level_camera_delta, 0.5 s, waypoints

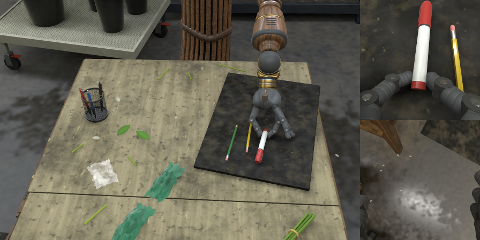R -685 817 1732, 5 93 -35, -92 -9 -37, 126, tips 0 -75 145, 23 74 147, 0 74 147, -23 74 147. L 244 1013 1043, -8 76 -64, -95 14 29, 11, tips 0 14 144, 23 -78 145, 0 -14 146, -23 -87 141. Camera 1927, -3 67 74, 100 4 0

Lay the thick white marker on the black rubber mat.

R500500497500500500500 L501501499500500500489t500491496i500500500m500514494r500498499
